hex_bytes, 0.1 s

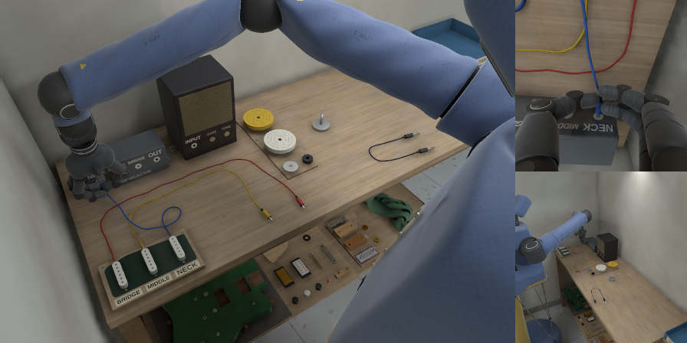R -417 775 694, -9 99 13, -85 -1 -52, 0, tips 0 -14 159, 15 5 160, -15 11 160. Base. Camera 821, 0 71 70, 100 0 0

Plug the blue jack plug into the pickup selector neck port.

7E87F4803800800800FFF80080F800800800800800800800800800800
